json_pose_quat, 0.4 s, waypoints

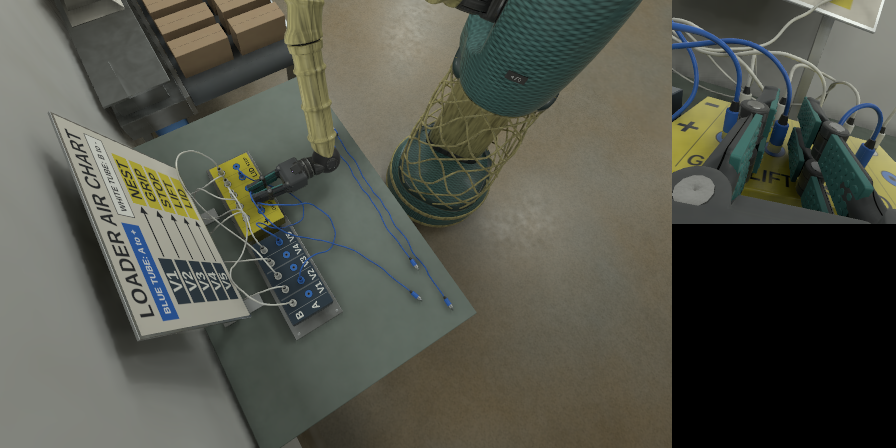R 828 -525 908, 84 -54 0, -54 -84 1, 21. Base. Camera 1116 -164 1809, -32 -12 -94, -45 89 4
{"arm": {"position": [0.828, -0.525, 0.908], "rotation": [0.202, 0.679, -0.194, 0.679], "gripper": 0.021}, "base": [0.000, 0.000, 0.000]}

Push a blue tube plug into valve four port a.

{"arm": {"position": [0.778, -0.493, 0.958], "rotation": [0.199, 0.681, -0.196, 0.677]}}
